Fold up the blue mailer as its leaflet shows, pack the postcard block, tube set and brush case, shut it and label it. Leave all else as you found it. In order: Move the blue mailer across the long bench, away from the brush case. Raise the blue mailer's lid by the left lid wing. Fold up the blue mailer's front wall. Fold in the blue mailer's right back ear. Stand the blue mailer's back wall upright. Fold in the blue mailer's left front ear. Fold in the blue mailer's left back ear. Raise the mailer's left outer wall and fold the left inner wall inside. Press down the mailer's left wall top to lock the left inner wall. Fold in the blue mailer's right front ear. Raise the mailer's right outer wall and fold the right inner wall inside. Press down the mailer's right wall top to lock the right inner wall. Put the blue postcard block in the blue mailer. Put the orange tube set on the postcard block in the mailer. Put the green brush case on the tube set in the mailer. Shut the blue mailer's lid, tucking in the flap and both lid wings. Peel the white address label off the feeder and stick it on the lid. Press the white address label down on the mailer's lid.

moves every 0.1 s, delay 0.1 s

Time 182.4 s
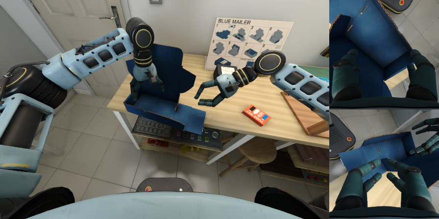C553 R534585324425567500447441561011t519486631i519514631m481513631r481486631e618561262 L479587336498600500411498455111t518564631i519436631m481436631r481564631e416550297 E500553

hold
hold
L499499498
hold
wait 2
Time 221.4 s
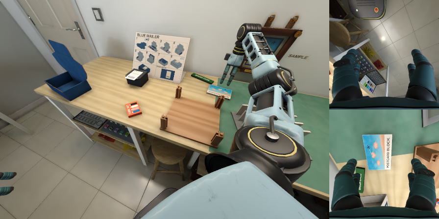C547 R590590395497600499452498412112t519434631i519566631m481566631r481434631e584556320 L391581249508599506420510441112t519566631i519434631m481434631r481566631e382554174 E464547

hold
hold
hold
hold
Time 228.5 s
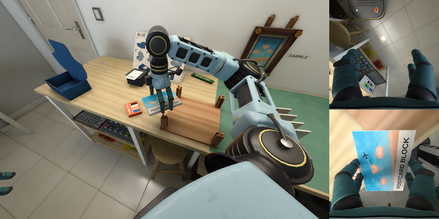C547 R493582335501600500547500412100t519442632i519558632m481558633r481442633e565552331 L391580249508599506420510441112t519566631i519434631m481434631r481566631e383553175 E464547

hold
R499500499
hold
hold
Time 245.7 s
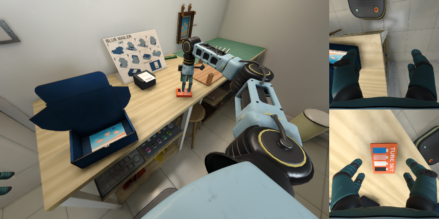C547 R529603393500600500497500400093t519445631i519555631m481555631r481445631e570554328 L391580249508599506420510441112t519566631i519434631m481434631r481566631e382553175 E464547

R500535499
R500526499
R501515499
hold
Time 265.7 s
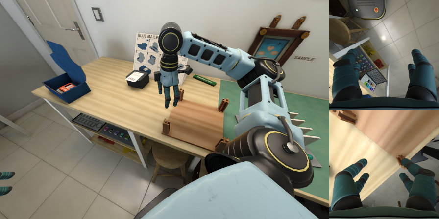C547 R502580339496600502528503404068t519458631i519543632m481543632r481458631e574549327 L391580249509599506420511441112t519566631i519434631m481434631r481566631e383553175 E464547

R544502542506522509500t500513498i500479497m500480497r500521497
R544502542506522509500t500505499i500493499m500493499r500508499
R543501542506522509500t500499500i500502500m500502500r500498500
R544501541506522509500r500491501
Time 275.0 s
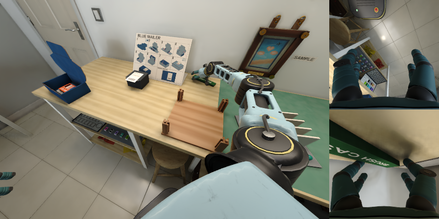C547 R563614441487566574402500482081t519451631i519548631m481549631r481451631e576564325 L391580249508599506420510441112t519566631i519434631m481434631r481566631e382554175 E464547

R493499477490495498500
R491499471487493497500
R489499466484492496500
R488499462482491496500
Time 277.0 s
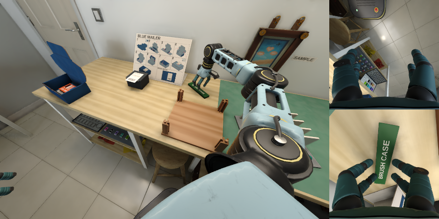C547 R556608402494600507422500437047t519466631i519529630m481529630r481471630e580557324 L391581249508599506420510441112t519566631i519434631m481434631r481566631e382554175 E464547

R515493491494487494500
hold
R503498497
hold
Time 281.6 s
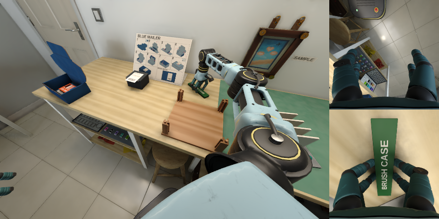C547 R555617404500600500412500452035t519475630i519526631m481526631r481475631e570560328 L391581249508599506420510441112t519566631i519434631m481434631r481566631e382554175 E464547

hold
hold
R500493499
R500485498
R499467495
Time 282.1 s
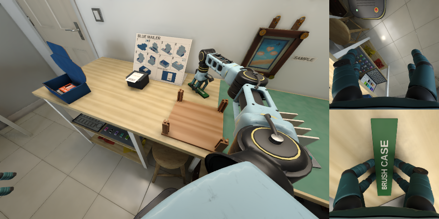C547 R555617404500600500412500452035t519475630i519526631m481526631r481475631e570560328 L391581249508599506420510441112t519566631i519434631m481434631r481566631e382554175 E464547

R498451491500498500500
R495442484500495500500
R492440477500490500500
R488443469500486500500
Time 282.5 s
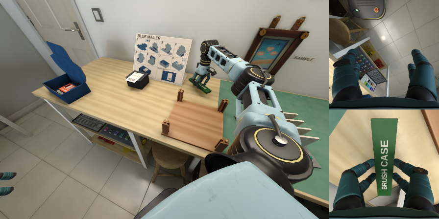C547 R554604402500600500413500451035t519475630i519526631m481526631r481475631e573556327 L391581249508599506420510441112t519566631i519434631m481434631r481566631e382554175 E464547

R484448464500482500500
R480458462500479500500
R476469462499477500500e512493492
R472482464499476500500e510496493
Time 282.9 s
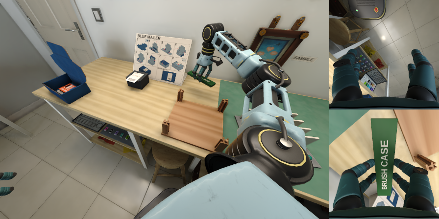C547 R550587392500600501423501436035t519475630i519526631m481526631r481475631e580553324 L391581249508599506420510441112t519566631i519434631m481434631r481566631e382554175 E464547

R469491465499476500500e507497495
R467497466499476500500
R467499466499476500500
R466500467499475500500
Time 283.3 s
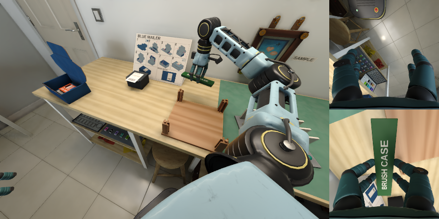C547 R540582380500600501443501418035t519475630i519526631m481526631r481475631e583552321 L391581249508599506420510441112t519566631i519434631m481434631r481566631e382555175 E464547

R467500467499475500500
R466501467499475501500
R467501466499476501500
R466501466499476501500
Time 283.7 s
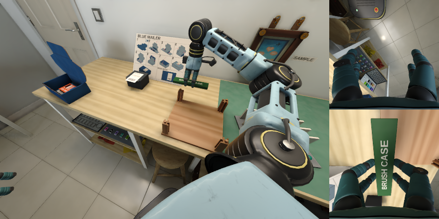C547 R529582370501600501468501405035t519475630i519526631m481526631r481475631e583552321 L391581249508599506420510441112t519566631i519434631m481434631r481566631e382554175 E464547

R467500467499476500500
R466500467499475500500
R467500467499476500500
R467500467499476500500
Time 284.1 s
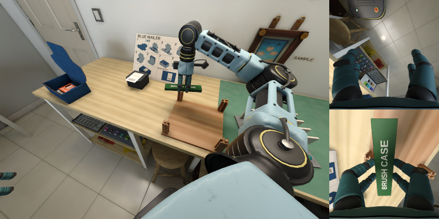C547 R519582360500600501494501400035t519475630i519526631m481526631r481475631e581552323 L391581249508599506420510441112t519566631i519434631m481434631r481566631e382554175 E464547

R467500467499476500500e485498509
R467500467499476500500e482496510
R467500467499476501500
R467500468500476501500
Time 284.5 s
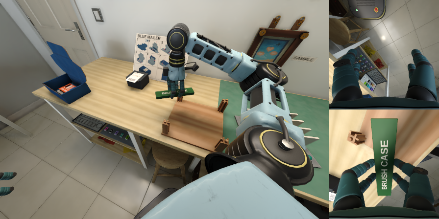C547 R508583349501600500522500402034t519475630i519526631m481526631r481475631e576552326 L391581249508599506420510441112t519566631i519434631m481434631r481566631e382555175 E464547

R468500468500476501500
R468500468500476500500
R470500469499477500500
R478500477499484500500
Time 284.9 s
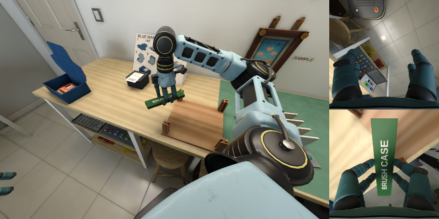C547 R497583338500600501547500412034t519475630i519526631m481526631r481475631e569551329 L391581249508599506420510441112t519566631i519434631m481434631r481566631e382554175 E464547

hold
hold
R500499499500499501500
hold
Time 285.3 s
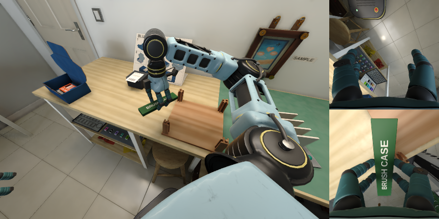C547 R491583333500600500559500419034t519475630i519526631m481526631r481475631e564551331 L391581249508599506420510441112t519566631i519434631m481434631r481566631e383554175 E464547

hold
B501502499
B504507494
B509515487
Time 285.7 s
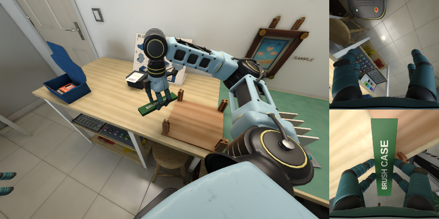C547 R491583333500600500560500420034t519475630i519526631m481526631r481475631e564551331 L391581249508599506420510441112t519566631i519434631m481434631r481566631e382554175 E464547

B514523480
B519531475
B523538469
B526544464
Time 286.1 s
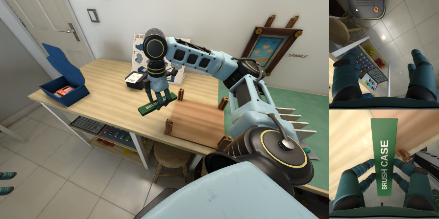C547 R490583333500600500559500420034t519475630i519526631m481526631r481475631e563551331 L391581249508599506420510441112t519566631i519434631m481434631r481566631e382555175 E464547

B530548459
B533552455
B535556452
B537559451
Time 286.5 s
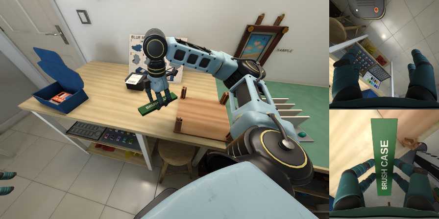C547 R491583333500600500560500420034t519475630i519526631m481526631r481475631e563551331 L391581249508599506420510441112t519566631i519434631m481434631r481566631e382555175 E464547

B538560450
B538560449
B538559449
B537557451
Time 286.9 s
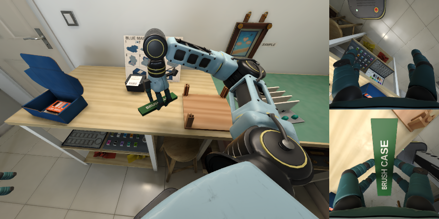C547 R491583333500600500559500420034t519475630i519526631m481526631r481475631e564551331 L391581249509599506420511441112t519566631i519434631m481434631r481566631e383555175 E464547

B534554454
B531551457
B528546461
B525541466
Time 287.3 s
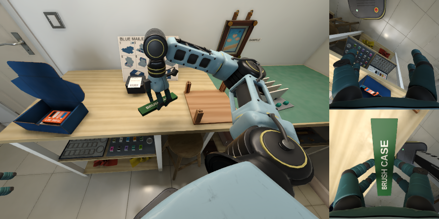C547 R491583333500600500559500420034t519475630i519526631m481526631r481475631e564551331 L391581249509599506420511441112t519566631i519434631m481434631r481566631e383554175 E464547

B521534472
B517527477
B512519483
Rt500507499r500512497 B507512490
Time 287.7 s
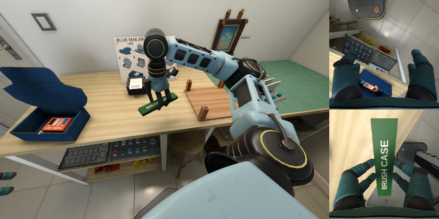C547 R491583333500600500559500420034t519475630i519526631m481526631r481475631e565551331 L392581249509599506420511441112t519566631i519434631m481434631r481566631e383554175 E464547

hold
B501505497
B502511493
B504520487
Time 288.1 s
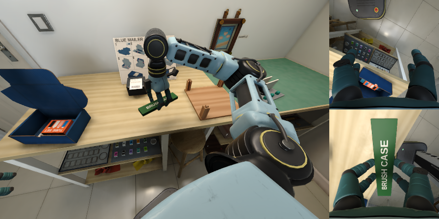C547 R491583333500600500559500420035t519475631i519526631m481526631r481475631e564551331 L391581249508599506420510441112t519566631i519434631m481434631r481566631e382554175 E464547

B506528483
B508535479
B510542474
B512548470
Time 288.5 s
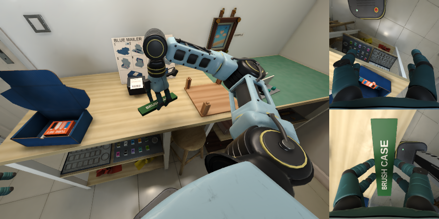C547 R491583333500600500559500420035t519475631i519526631m481526631r481475631e563551331 L391581249508599506420510441112t519566631i519434631m481434631r481566631e382554175 E464547

B514553467
B515557464
B516561462
B516565459
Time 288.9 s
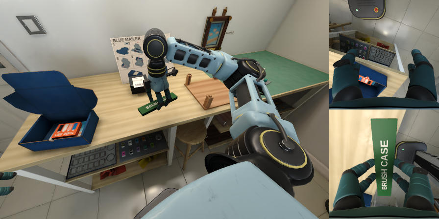C547 R491583333500600500559500420035t519475631i519526631m481526631r481475631e563551331 L391581249508599506420510441112t519566631i519434631m481434631r481566631e382555175 E464547

B517568458
B518569456
B519570456
B519570455
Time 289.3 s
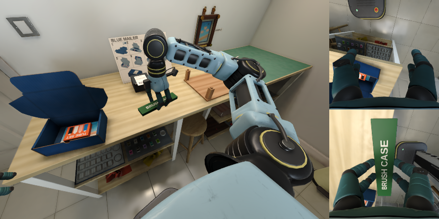C547 R491583333500600500559500420035t519475631i519526631m481526631r481475631e564551331 L391581249508599506420510441112t519566631i519434631m481434631r481566631e382555175 E464547

B518570456
B517568457
B517566459
B516563461
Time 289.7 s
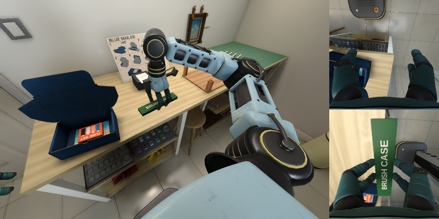C547 R491583333500600500559500420035t519475631i519526631m481526631r481475631e564551331 L391581249509599506420511441112t519566631i519434631m481434631r481566631e383555175 E464547

B515559463
B514554466
B513549469
B511543473
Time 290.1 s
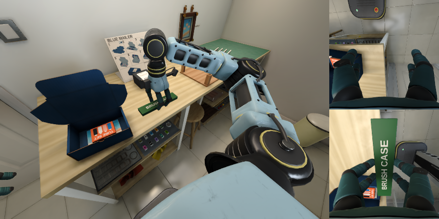C547 R491583333500600500559500420035t519475631i519526631m481526631r481475631e564551331 L391581249509599506420511441112t519566631i519434631m481434631r481566631e383555175 E464547

B508537477
B507530481
B505522486
B503515491
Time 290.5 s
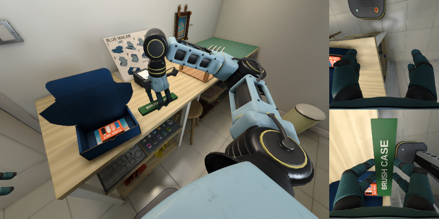C547 R491583333500600500559500420035t519475631i519526631m481526631r481475631e565551331 L392581249509599506420511441112t519566631i519434631m481434631r481566631e383554175 E464547

B501507496
hold
hold
hold
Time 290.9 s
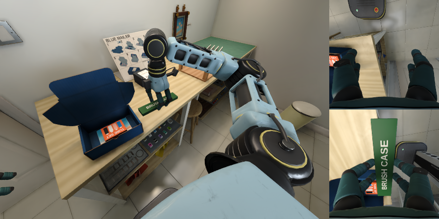C547 R491583333500600500559500420035t519475631i519526631m481526631r481475631e565551331 L392581249509599506420511441112t519566631i519434631m481434631r481566631e383554175 E464547

hold
hold
hold
hold
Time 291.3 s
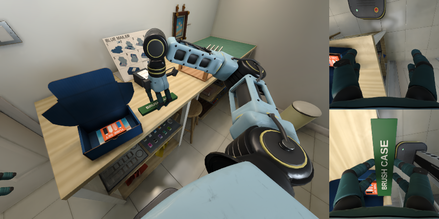C547 R491583333500600500559500420035t519475631i519526631m481526631r481475631e564551331 L391581249508599506420510441112t519566631i519434631m481434631r481566631e382554175 E464547

R485501491
R468503482
R454504475
R449504472e451489507
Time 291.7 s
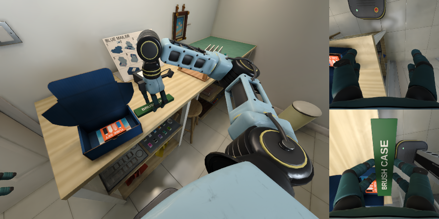C547 R487583331500600500559500420035t519475631i519526631m481526631r481475631e559551332 L391581249508599506420510441112t519566631i519434631m481434631r481566631e382554175 E464547

R449504471500501500500e451487504
R449504471e450488501
R449504474e448493498
R448504478e448496495
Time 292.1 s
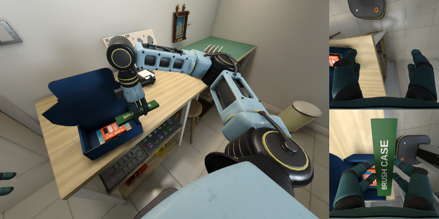C547 R468585321501600500559499419035t519475631i519526631m481526631r481475631e543548334 L391581249508599506420510441112t519566631i519434631m481434631r481566631e383555175 E464547

R446503486e447496491
R445503494
R447505501
R451511504
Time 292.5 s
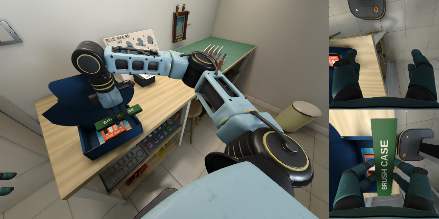C547 R450586316501600499559499419035t519475631i519526631m481526631r481475631e526546331 L391581249508599506420510441112t519566631i519434631m481434631r481566631e383554175 E464547

R462523504501500502500
R474535503
R487546502
R495551502
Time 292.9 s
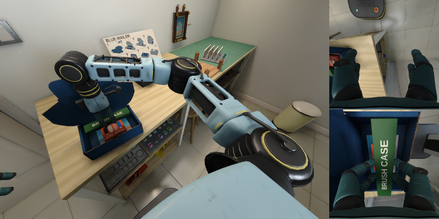C547 R438594317501600500559499419035t519475631i519526631m481526631r481475631e514548327 L392581249508599506420510441112t519566631i519434631m481434631r481566631e383554175 E464547

R499541501e501518501
R501527500e502511501
R501515500e500504500
R502510500
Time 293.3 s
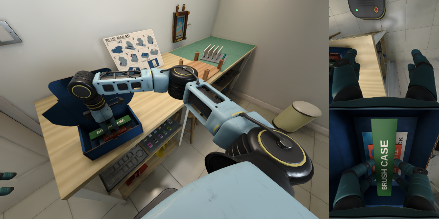C547 R437607318500600500559500419035t519475631i519526631m481526631r481475631e513555327 L391581249508599506420511441112t519566631i519434631m481434631r481566631e383554175 E464547

R502506500
hold
hold
hold
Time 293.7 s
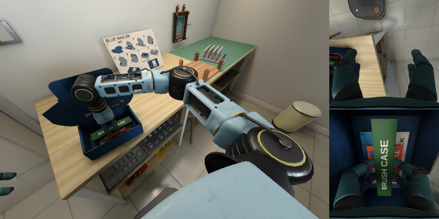C547 R437609318500600500559500419035t519475631i519526631m481526631r481475631e513556327 L391581249508599506420511441112t519566631i519434631m481434631r481566631e383554175 E464547

hold
hold
R502499500
hold
R502500501
hold
R502500500
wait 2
Rt500505499i500490498m500491498r500509498 L502497503501500499500t500494500i500506500m500506500r500494500
Rt500502499i500497499m500497499r500503499 L502494507502500498500t500488500i500512500m500512500r500488500
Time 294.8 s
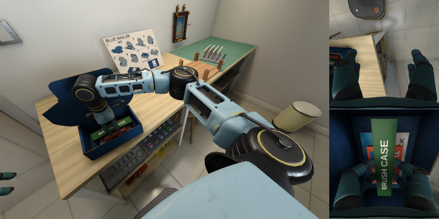C547 R437609318500600500559500419035t519475631i519526631m481526631r481475631e514556328 L391581249509599506420511441112t519566631i519434631m481434631r481566631e383554175 E464547

Rt500499500i500501500m500501500r500499500 L502491509502500497500t500488500i500512500m500511500r500488500
Rt500497500i500503500m500503500r500497500 L502490511503500496500t500490500i500511500m500511500r500490500
Rt500495500i500505500m500505500r500495500 L502490511503500496500t500493501i500511502m500511502r500489502
R501498500t500494500i500506500m500506500r500494500 L502491511503500496500t500497500i500503500m500503500r500497500
